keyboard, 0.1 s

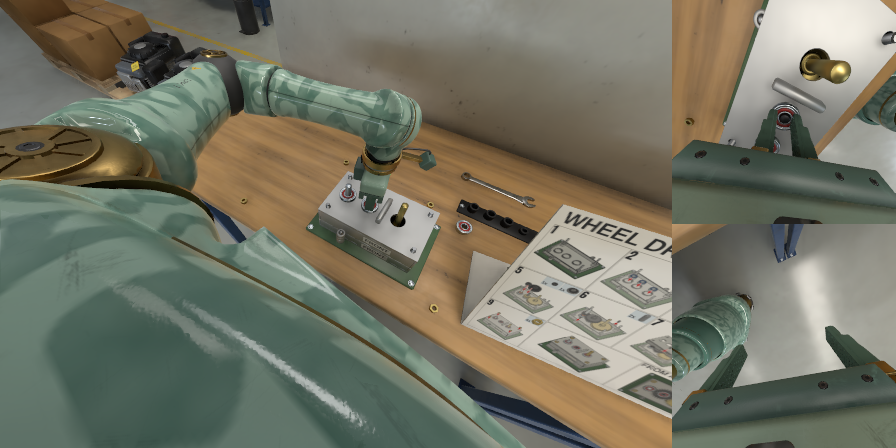R 445 409 -355, 0 100 -1, 77 -1 -64, 110. L 82 427 308, 0 100 1, -30 1 -96, 20. Base. Head 40 60. Camera 538, 0 87 50, 100 0 0

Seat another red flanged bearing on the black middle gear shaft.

L> d6 r14 w2 x1
